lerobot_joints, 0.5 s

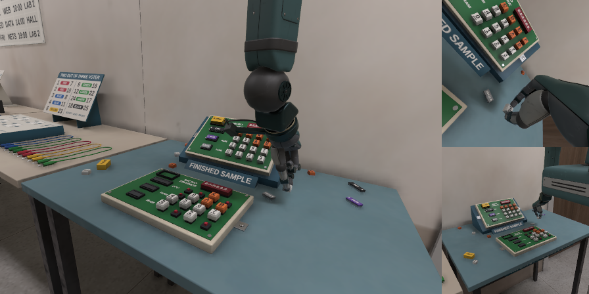R joints 18 68 110 -37 -22, 535 -149 59, 0 -23 -97, 100 -1 0, 5, tips 15 32 124, 16 60 125, 7 44 73. Torso joints 842. Base. Camera 63 -249 272, 82 50 -29, 53 -85 5
{"j1.pos": 17.6, "j2.pos": 68.0, "j3.pos": 109.9, "j4.pos": -37.1, "j5.pos": -21.5, "grip.pos": 5, "thumb_x.pos": 14.9, "thumb_y.pos": 32.0, "thumb_z.pos": 124.0, "index_x.pos": 15.7, "index_y.pos": 60.2, "index_z.pos": 125.0, "middle_x.pos": 6.6, "middle_y.pos": 44.0, "middle_z.pos": 72.9, "t1.pos": 842.3, "forward.pos": 0.0, "left.pos": 0.0, "turn_left.pos": 0.0}

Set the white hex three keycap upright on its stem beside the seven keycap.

{"j1.pos": 15.7, "j2.pos": 66.5, "j3.pos": 132.9, "j4.pos": -58.2, "j5.pos": -19.8, "grip.pos": 4, "thumb_x.pos": 15.1, "thumb_y.pos": 32.7, "thumb_z.pos": 123.7, "index_x.pos": 15.8, "index_y.pos": 59.5, "index_z.pos": 124.8, "middle_x.pos": 6.6, "middle_y.pos": 43.9, "middle_z.pos": 72.7, "t1.pos": 842.2, "forward.pos": 0.0, "left.pos": 0.0, "turn_left.pos": 0.0}
